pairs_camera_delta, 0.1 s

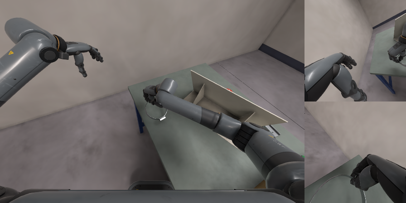R -20 -8 748, -5 58 82, -68 -62 39, 0, tips 17 38 123, 24 52 124, 6 53 124, -13 48 120. L -268 -157 541, 6 50 86, -42 79 -44, 85, tips 16 4 123, 28 -97 125, 6 -97 125, -17 -98 121. Base. Head 0 52. Camera 659, 0 -61 -79

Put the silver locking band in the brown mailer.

R: position x=+6 y=-7 z=-10 rotation rx=-0.3 ry=-0.4 rz=-0.9 thumb thumb_x=+4 thumb_y=+25 thumb_z=-11 index index_x=-1 index_y=-13 index_z=-6 middle middle_x=+0 middle_y=-8 middle_z=-4 ring ring_x=+0 ring_y=-2 ring_z=-1 | L: position x=+0 y=+0 z=+0 thumb thumb_x=+0 thumb_y=+0 thumb_z=+0 index index_x=+0 index_y=-1 index_z=+0 middle middle_x=+0 middle_y=+0 middle_z=+0 ring ring_x=+0 ring_y=+1 ring_z=+0 | base forward=+0 left=+0 turn_left=+0.0
